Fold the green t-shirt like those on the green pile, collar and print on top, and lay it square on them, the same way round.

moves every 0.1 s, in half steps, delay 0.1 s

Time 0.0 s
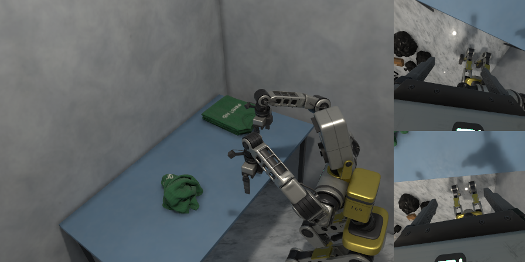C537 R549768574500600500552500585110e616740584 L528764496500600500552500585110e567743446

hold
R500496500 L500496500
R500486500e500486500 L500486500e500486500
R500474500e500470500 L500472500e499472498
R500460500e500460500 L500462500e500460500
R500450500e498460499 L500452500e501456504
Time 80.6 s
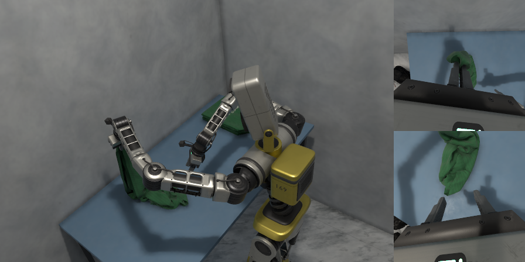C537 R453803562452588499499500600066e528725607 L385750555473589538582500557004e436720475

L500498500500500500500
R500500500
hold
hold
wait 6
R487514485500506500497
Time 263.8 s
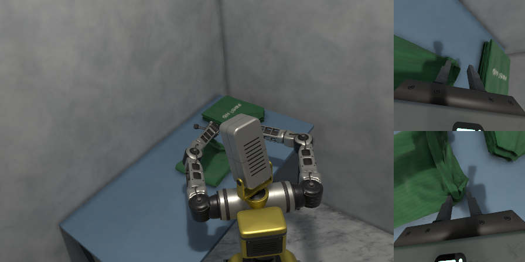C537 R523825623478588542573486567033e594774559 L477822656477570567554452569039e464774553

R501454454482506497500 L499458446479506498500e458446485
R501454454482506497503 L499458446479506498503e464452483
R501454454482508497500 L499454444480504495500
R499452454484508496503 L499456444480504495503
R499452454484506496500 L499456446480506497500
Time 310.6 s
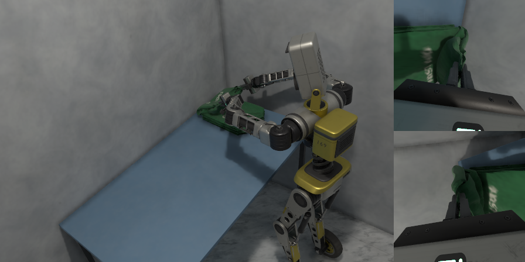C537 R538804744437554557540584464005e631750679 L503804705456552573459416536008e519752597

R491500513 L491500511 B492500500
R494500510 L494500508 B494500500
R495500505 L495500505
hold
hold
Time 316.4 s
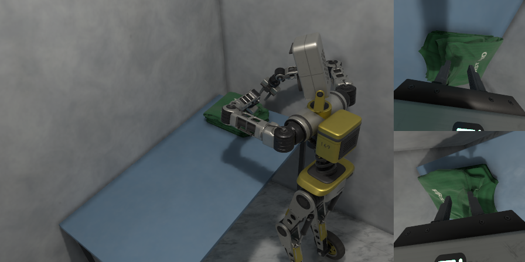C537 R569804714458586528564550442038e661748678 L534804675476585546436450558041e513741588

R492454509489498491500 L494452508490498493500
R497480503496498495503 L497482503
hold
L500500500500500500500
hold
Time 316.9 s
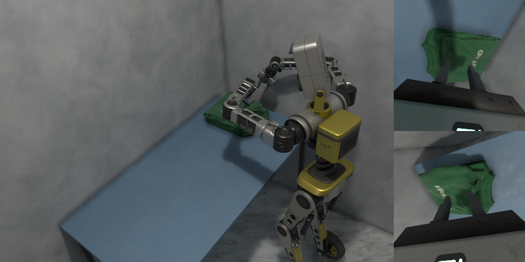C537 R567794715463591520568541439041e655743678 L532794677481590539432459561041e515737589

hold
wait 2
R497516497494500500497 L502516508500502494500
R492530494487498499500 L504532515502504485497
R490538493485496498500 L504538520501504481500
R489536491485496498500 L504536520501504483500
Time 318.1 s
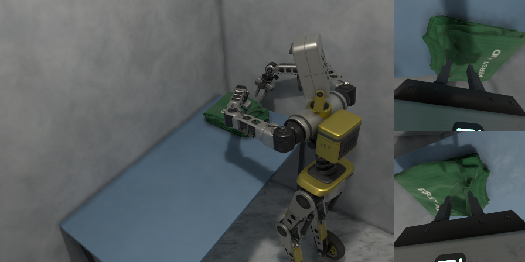C537 R564808712466594500571526435038e647750678 L534808684504591542428474564038e517749591

R493532491487498498500 L505532517502504485500
R496518495 L503520510504502491500
R498506499498500499500
R500500500
hold
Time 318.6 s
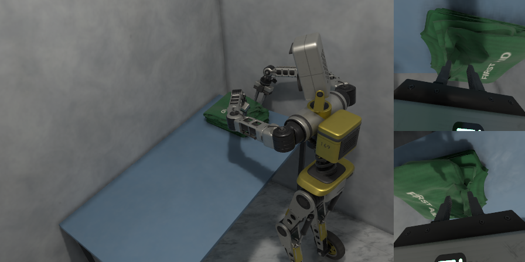C537 R563813711467594492573520434038e641753677 L535813687514589543427480566038e520755592

hold
hold
L501498502
hold
hold
hold
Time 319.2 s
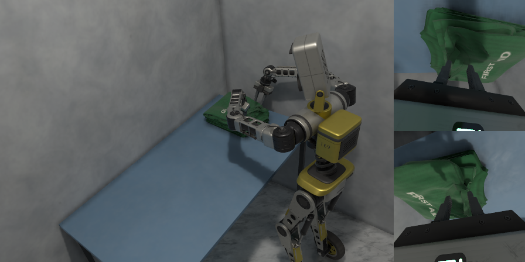C537 R563813711467594493573520434038e641753677 L535813687513589543427480565038e520755592

R498506492507500509495 L507506502498502494500
R496512487511500516492 L513510502499502490503
R495516483513500517500 L518514503499500490500
R493514481513498517497 L515514502499500490500
R495514481513498517500 L515514502499502488500
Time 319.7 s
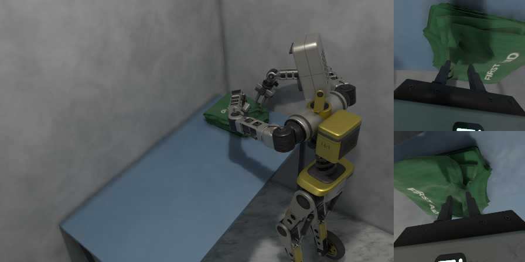C537 R562816708458591500570533436027e648755677 L538815688520589542427485566041e521757593

R495514483513500517500 L516512504499502488500
R495516489510500514500 L511514503500500492500
R495518497510500512500e515502500 L502516499500500494503
R494518502509500510500e508504500 L498518501500500494500
R495516504509500510500 L500518500500500494500
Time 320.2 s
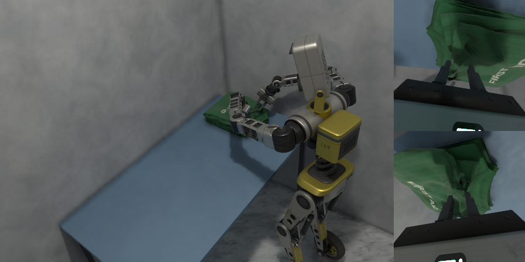C537 R560820705446584510565548441027e656757677 L540819688528587541426492567041e524761594

R496518501509500510500 L502518499500500494500
R496518501509500510500 L500516500500500494500
L500510500
hold
hold
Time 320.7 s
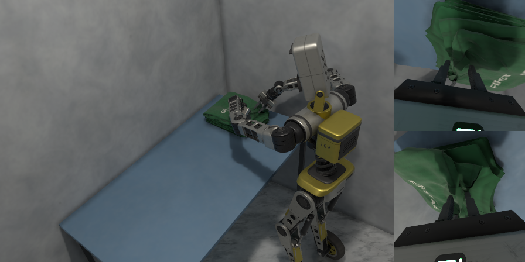C537 R559824705440579515561557445027e658760676 L541823688532585541426495567044e525764594

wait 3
R498504499 L500500500500500500496
R495506497 L502498499500500500489
R495508497 L503498497
R495506497500500500495 L503500495500500500492
L503500497500500500494
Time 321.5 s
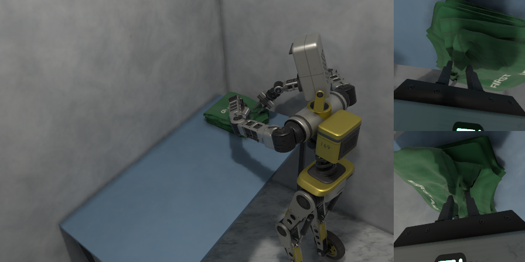C537 R559824705440579515561557445027e657760676 L541823688532585542426495567033e525764594

R499500502500500500495 L505500496500500500495
R499498504 L505500496
R497496503500500500494 L505500495500500500490
R497496503 L505500495500500500494
R497498503500500500497 L503498497500500500492
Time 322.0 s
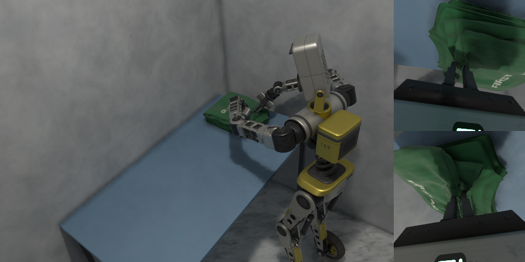C537 R558824705440579515561557445012e656761676 L542823687532585542426495567017e523764593

R497498503 L503498497
R497496503500500500497 L503498497500502500497
R497496503 L503500497
R497496503 L503500497
L503500497
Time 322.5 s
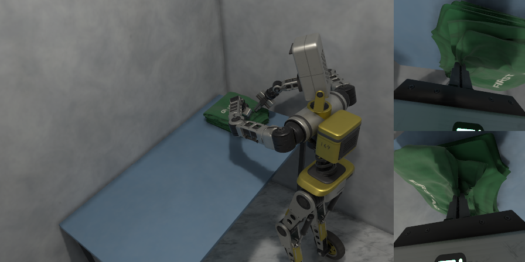C537 R557824706440579515561556445003e656760676 L543822686532585541426495567002e522764592

R496498501
hold
hold
hold
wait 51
R509496495498500499500 L505496495506500507500
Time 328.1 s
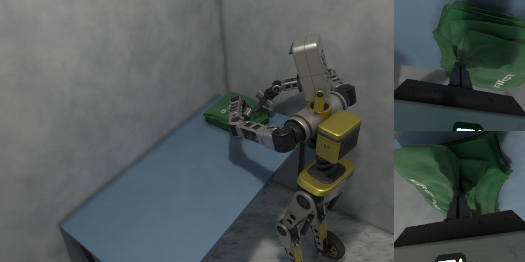C537 R556823706440579515561557445003e655760676 L543822686532585541426495567002e522764592

R516492489497500497500 L508494491514500513500
R519490486496500495500 L510492491517500516500
R519492486496500495500 L510494491516500514500
R517498487495500495500 L510498493514500513500
R514504490 L509504493512500513500e487488489
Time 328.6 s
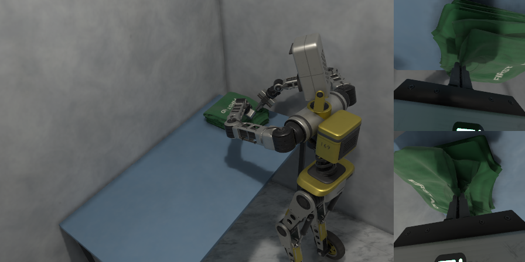C537 R560821704443581512563553443003e658759676 L545821684523583551428479566002e516762587

R512508490497500497500 L509508493514500513500
R514508490496500495500 L508508491514500513500
R514508490496500495500 L510508491512500513500
R514506490497500497500 L509508493512502513500
R514506490497500497500 L509508493514502513500
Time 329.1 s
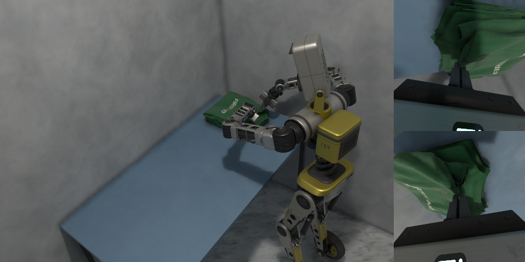C537 R563823701445583510564549441003e660758676 L547822682514579560431464563002e513761584

R512506492497500497500 L506506492513500511500
R509504495 L505504495508500506500
hold
hold
hold
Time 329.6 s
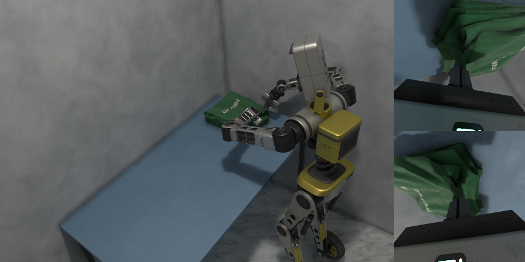C537 R566824700447585508565547440003e662758676 L549824680507573568435452559002e512764582

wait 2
R501504498498500492500 L504502499499500498500
R503510497494502485500 L505506496497500497500
R505510495493504483500 L505510495496500495500
R507510496496504485506 L507510494498502492507
R505506496497502490500 L507506494
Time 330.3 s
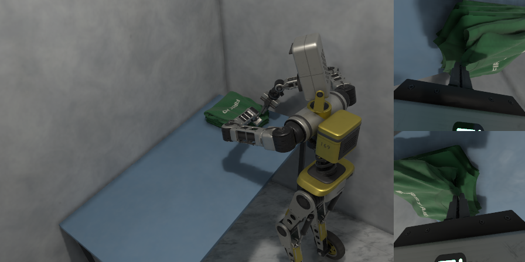C537 R567826699453588506568540439003e659758677 L550825680509574567434454560002e512764582

R505504496499500496508 L505504495500500500508
R505502495 L505504495
R507502494 L505504495
R510502491497500497500 L509502493497500497500
R511502488493500491500 L512500490495500495500
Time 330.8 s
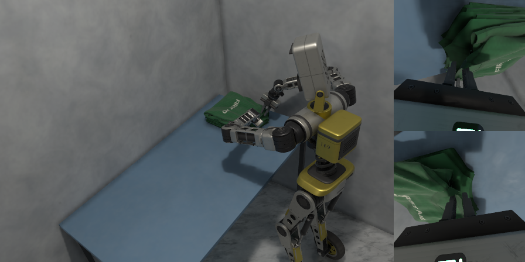C537 R568827698459591505570535437016e658757677 L552827678511574566434456560016e512765582

R511498488492502488500 L514498490494500493500
R514498490492502488503 L513498488494500493503
R513500488490500488500 L513498488495500495500
R513496488493500490500 L513496488495500495500
R507478494498500492500 L507480490495500497500
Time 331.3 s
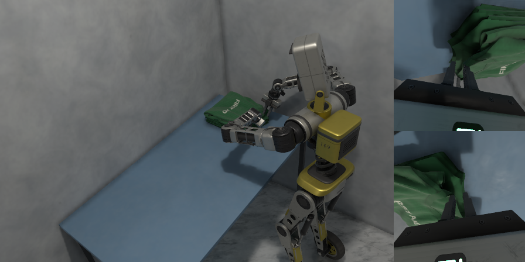C537 R572827694468595499572524435019e657756677 L555826675515577562431463562019e511765581

R499462498500500494500 L502462491496498501500
R496454499503502495500 L502454493495498504500e493464506
R492450502506502498500 L498452492495498505500
R484444517509502504500 L485448492496496509500
R473436530512500507503 L471442492497496511503
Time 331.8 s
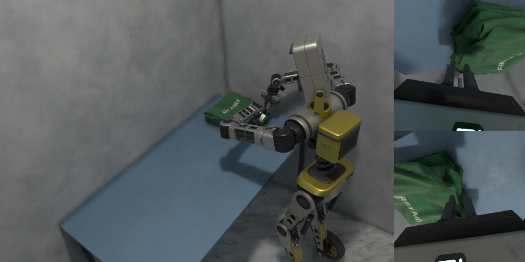C537 R572817694473596500572521434019e656752678 L556817673513580559431464563019e510758582

R465432537515500510500 L462440492497496511500
R465432537518502512500 L462440492498496513500
R467432538518502512500 L464440491498496513500
R471434535515502510500e486472502 L467444493497496511500
R481460522510502506500e492480502 L478466496498496507500
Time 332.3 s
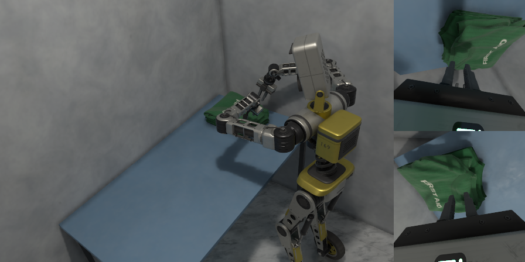C537 R564799703464592514569536437022e653745678 L547800670501582558433458561022e506747580

Re498494501
L498500501501500502500
hold
hold
R500500500
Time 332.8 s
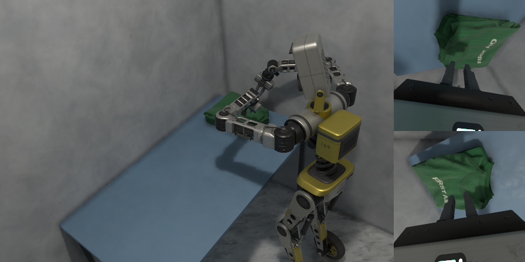C537 R561794706462591519568541439022e652743678 L544796670498582557433456560022e505744579

hold
hold
L500502500
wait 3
R501492502500500500522 L496492495498500501522
R499484502501498502540 L490482488496498501540
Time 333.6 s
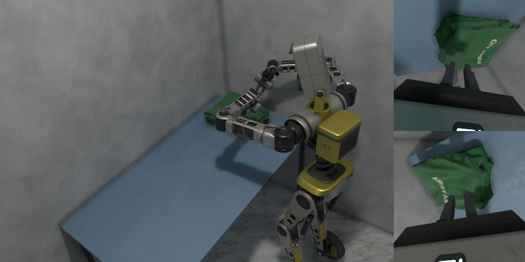C537 R561794706462591518568541438022e652743678 L544796670498582557433456560022e505744579

R499478502499498502526 L488478487499498502532
R499480504498500501526 L490480486499498502526
R500480506 L490480486497498503500
R499480504500500500522 L490480486497498503522
R499478504 L490480488
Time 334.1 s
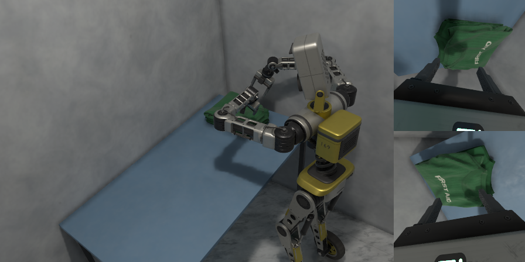C537 R561789707461591517568541439088e652741678 L541791666495583555433456560088e504740577

R501482502498500501500 L488482489496498501500
R501490502 L492488494
R501496502
L500500500
hold
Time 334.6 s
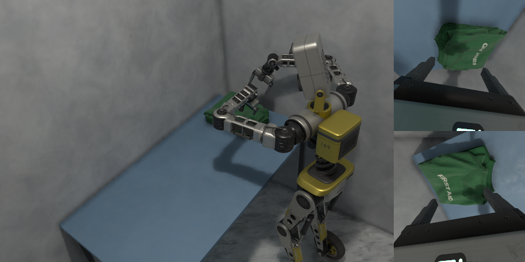C537 R561785708461591517567540438110e652740678 L539787664494585553433457561110e503738575

hold
hold
B496500500
B485500500
B469500500
B455500501
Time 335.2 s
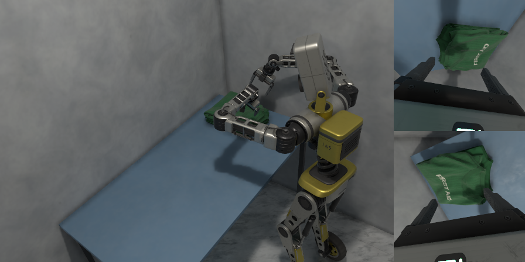C537 R563786705461591516568540438110e653740676 L541788661494585553433457561110e504738573

B448500501
B447500501
B451500501
B461500501
B476500500
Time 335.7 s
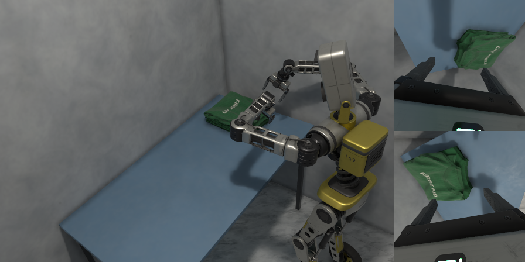C537 R580785683461590517568541439110e669740656 L558787639493584553433457560110e521738552

L497504503500500500500
hold
hold
hold
hold
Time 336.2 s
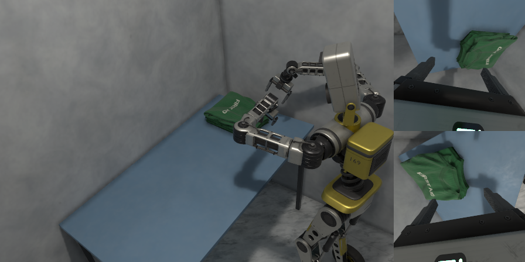C537 R582785680461591517568540439110e673740651 L560788637493584553433457560110e524738547

hold
hold
hold
hold
hold
hold
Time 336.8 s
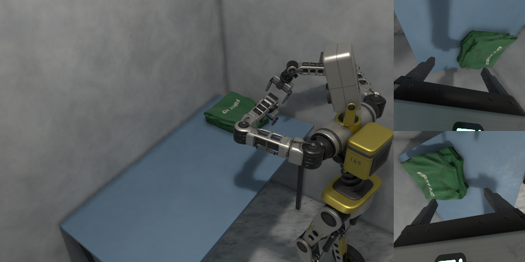C537 R582785680461591517568540439110e673740651 L561788636493584553433457560110e524738547

hold
hold
hold
hold
hold
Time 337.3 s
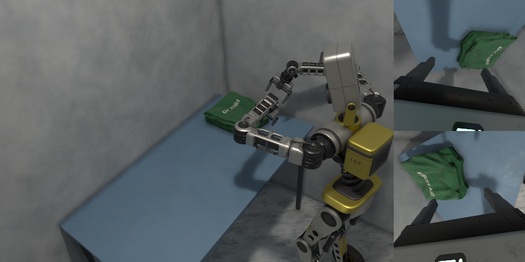C537 R582785680461591517568540439110e673740651 L561788636493584553433457560110e524738547

hold
hold
hold
hold
hold
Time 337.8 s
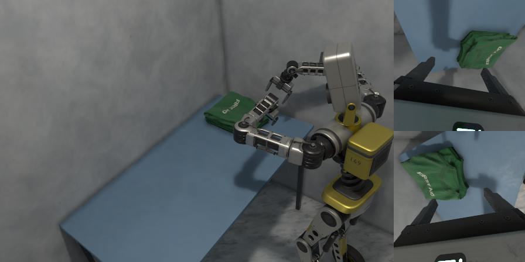C537 R582785680461591517568540439110e673740651 L561788636493584553433457560110e524738547

done
